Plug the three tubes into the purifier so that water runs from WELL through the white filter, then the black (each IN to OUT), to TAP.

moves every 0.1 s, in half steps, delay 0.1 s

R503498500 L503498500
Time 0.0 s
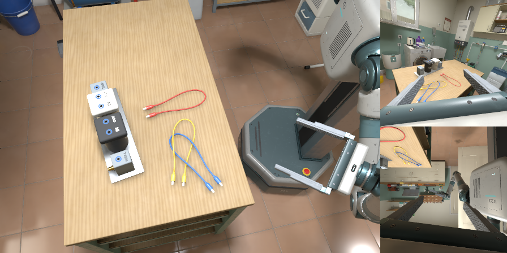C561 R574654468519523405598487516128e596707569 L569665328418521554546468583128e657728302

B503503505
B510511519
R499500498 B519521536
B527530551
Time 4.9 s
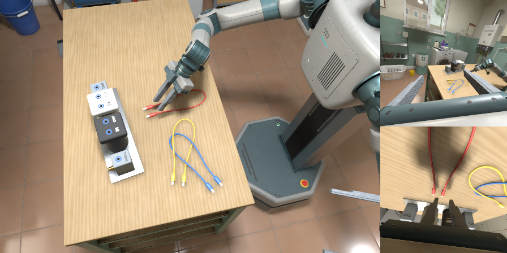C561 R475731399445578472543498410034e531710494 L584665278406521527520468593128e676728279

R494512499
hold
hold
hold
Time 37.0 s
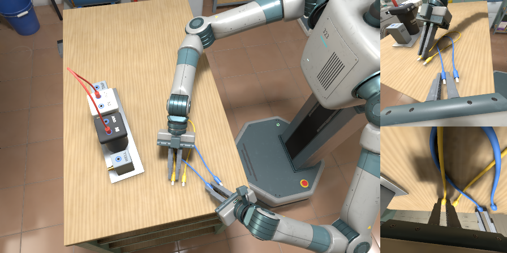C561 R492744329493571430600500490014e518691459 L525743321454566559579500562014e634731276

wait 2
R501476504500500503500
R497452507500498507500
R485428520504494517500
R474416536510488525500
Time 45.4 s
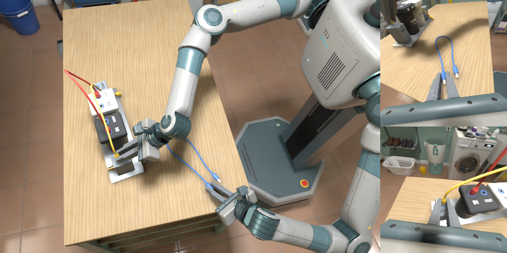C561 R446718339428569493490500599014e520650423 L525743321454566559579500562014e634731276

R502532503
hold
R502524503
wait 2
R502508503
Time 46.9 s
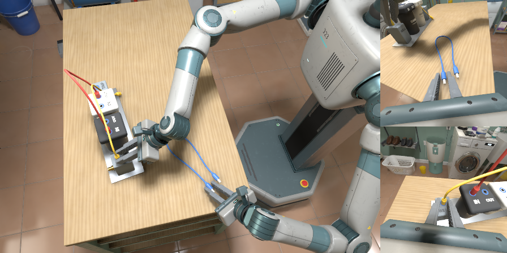C561 R446719339429570493490500600034e520651423 L525744321454566559579500562034e634731276

hold
L501498502
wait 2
R528482505 L509476491
R553466509502500499500 L518452480
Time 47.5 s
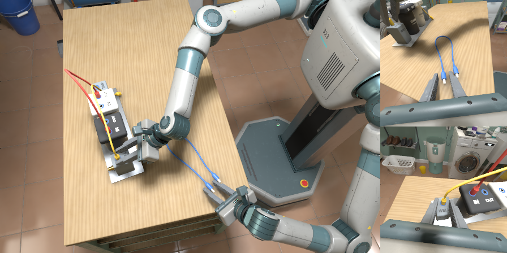C561 R446719339429570493490499600034e520650423 L525743321454566559579500562034e634731276

R569442522506498498500 L527428469e502468469
R569426539512496496500 L532414465e505464465
R553416561518494494500 L535408463
R535412581521494495500 L535408460
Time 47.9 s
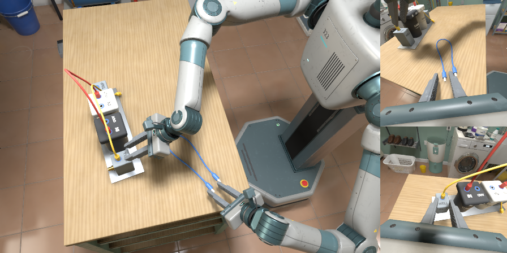C561 R456711342429570494489497599034e519642427 L528734317454566559579500562034e636727271

R516420599523492494500 L538430456501500502500
R504428613524492493500 L538458456
R495446624526492491500 L533496464504502502500
R490462627526492491500 L523520474
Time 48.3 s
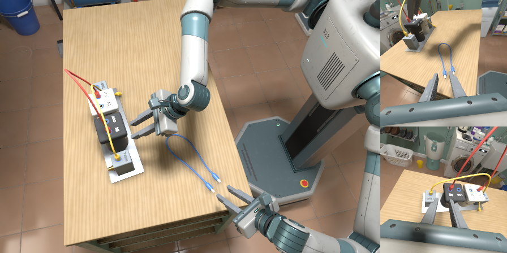C561 R460697357431573500484485597034e517629439 L535721309453566559578500562034e640719265

R483486632523490491500 L512524486
R481508632523490491500 L505514497500500500500
R477528629523492491500
R476544622521492492500
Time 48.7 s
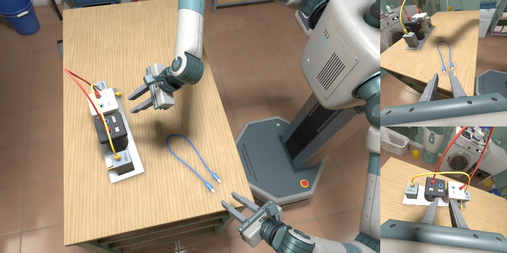C561 R457694378435575506477472593034e516623456 L537724305453564560579500561034e644720265

R475560613520492491500
R473570607519492492500
R473580600519492492500
R470586592517492493500
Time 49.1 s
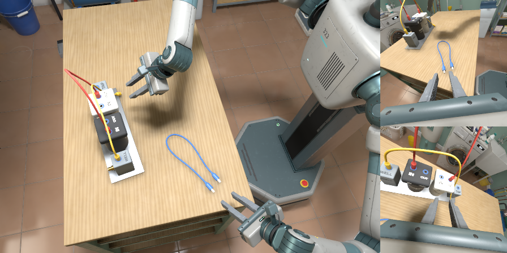C561 R453703398438578512470462588034e514626469 L537724305453565560579500562034e644720265

R469594584515494494500
R467596575514494492500
R467592560513494494500
R468582548511494495500
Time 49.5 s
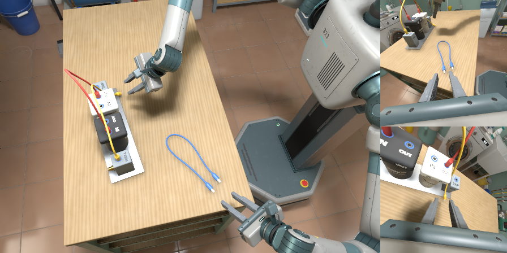C561 R447719412441579517465455582034e513635476 L537724305453565560579500562034e644720265

R470564534508496497500
R472550522506496498500
R482528513
hold
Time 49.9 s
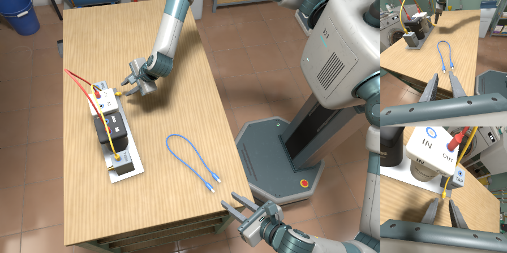C561 R441732419443579520461452579034e512642476 L537724305453565560579500562034e644720265

hold
R501498502500500500500
hold
hold
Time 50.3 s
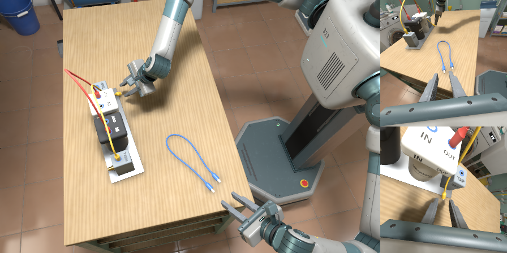C561 R440733420443579521461451578034e512643476 L537724305453565560579500562034e644720265

R490508503
R477520502
R468530503
R465532503
